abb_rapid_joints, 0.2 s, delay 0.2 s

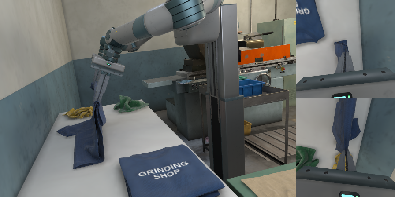R joints 50 53 -60 118 -133 84 -33, 618 -300 1087, 43 0 -90, 90 0 43, 5. L joints 72 55 -88 117 50 -72 -22, 624 288 1085, 43 0 -90, 90 0 43, 4. Torso joints 939. Base. Camera 622 1247 1287, -21 -95 -23, -96 24 -11
T_ROB_R: MoveAbsJ [50.3,53.1,-59.6,118.0,-132.9,83.7,-33.0], vmax, fine, tool0;
T_ROB_R: g_MoveTo 4.9;
T_ROB_L: MoveAbsJ [71.7,55.1,-88.3,117.4,50.5,-72.0,-21.9], vmax, fine, tool0;
T_ROB_L: g_MoveTo 3.6;
Set_torso [939.1];
Set_base [0.0,0.0,0.0];

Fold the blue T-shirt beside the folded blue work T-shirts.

T_ROB_R: MoveAbsJ [49.8,53.3,-59.8,118.3,-133.0,83.6,-32.7], vmax, fine, tool0;
T_ROB_R: g_MoveTo 1.9;
T_ROB_L: MoveAbsJ [71.3,55.3,-88.4,117.8,50.4,-72.1,-21.7], vmax, fine, tool0;
T_ROB_L: g_MoveTo 3.5;
Set_base [-0.1,0.0,0.0];
